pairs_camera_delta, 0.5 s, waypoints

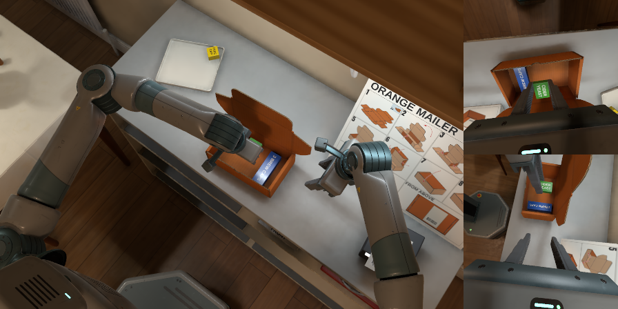R 217 53 1169, -22 16 96, 58 -77 26, 55. L 43 -4 1286, 23 17 96, -82 -50 28, 38. Base. Camera 1263, -9 -39 -92

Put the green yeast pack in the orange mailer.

R: position x=-1 y=-1 z=+0 rotation rx=+0.0 ry=+0.1 rz=+0.0 | L: position x=+6 y=+22 z=+54 rotation rx=+0.0 ry=+0.4 rz=-0.1 grip=-10 | base forward=+0 left=+0 turn_left=+0.0
